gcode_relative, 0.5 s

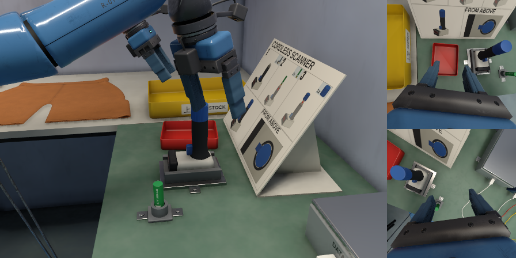R 543 -123 230, 27 2 -96, 51 -85 13, 81. L 512 204 208, 51 -18 -84, -34 -94 -1, 56. Base. Camera 377 -628 427, 22 88 -42, 97 -24 -1

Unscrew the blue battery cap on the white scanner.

T1 G91 G1 X13.7 Y112.6 Z-1.4 A-1.2 B10.5 C4.6 S77.0
T2 G91 G1 X0.2 Y1.3 Z-1.3 A-0.5 B-0.3 C1.0 S56.4
